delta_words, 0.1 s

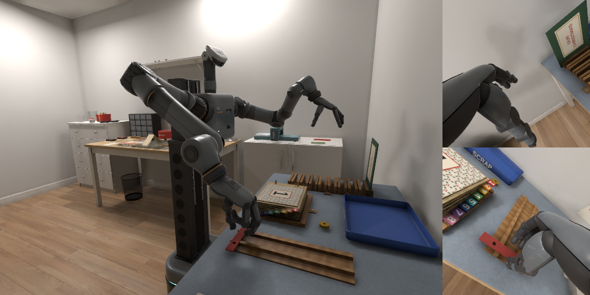R 40 309 533, -1 100 2, 90 1 -44, 26, tips 17 26 123, 25 68 124, 6 68 124, -13 40 67. L 503 116 1097, 0 100 0, -89 0 46, 96, tips 17 13 122, 29 -106 123, 6 -107 125, -18 -107 121. Base. Camera 348, -1 19 98, 100 3 0

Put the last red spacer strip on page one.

R left 1 down 9 tipaway 0 open 1t500499500i500500500m500500500r500500500 L right 0 B500500500
